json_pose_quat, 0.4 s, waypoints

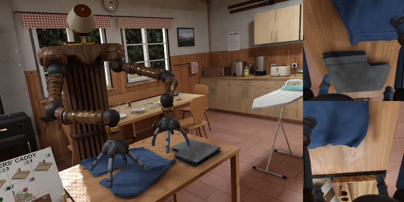R 840 -182 937, -1 -1 -100, 70 -71 0, 195, tips 0 -110 179, 145 0 158, 0 110 179, -146 0 158. L 755 220 939, 0 0 -100, -71 -71 1, 195, tips 0 110 179, 143 0 160, 0 -110 179, -146 0 158. Base. Camera 1796 -564 1481, -82 53 -20, 56 82 -10
{"right": {"position": [0.840, -0.182, 0.937], "rotation": [0.001, 0.925, 0.379, -0.004], "gripper": 0.195, "thumb": [0.000, -0.110, 0.179], "index": [0.145, 0.000, 0.158], "middle": [0.000, 0.110, 0.179], "ring": [-0.146, 0.000, 0.158]}, "left": {"position": [0.755, 0.220, 0.939], "rotation": [0.002, 0.924, -0.382, -0.001], "gripper": 0.195, "thumb": [0.000, 0.110, 0.179], "index": [0.143, 0.000, 0.160], "middle": [0.000, -0.110, 0.179], "ring": [-0.146, 0.000, 0.158]}, "base": [0.000, 0.000, 0.000]}

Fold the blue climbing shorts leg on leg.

{"right": {"position": [0.840, -0.183, 0.926], "rotation": [0.003, 0.922, 0.386, -0.001], "index": [0.146, 0.000, 0.158]}, "left": {"position": [0.755, 0.219, 0.928], "index": [0.146, 0.000, 0.158], "middle": [0.000, -0.109, 0.179]}}
